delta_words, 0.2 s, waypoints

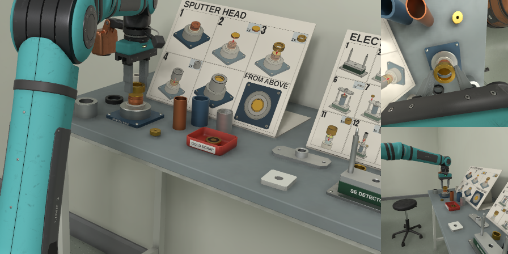R -113 512 1539, 0 100 0, -57 0 -82, 47. Camera 600, 2 37 93, 100 -5 0

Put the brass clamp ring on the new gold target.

R down 14 tipaway 0 close 10
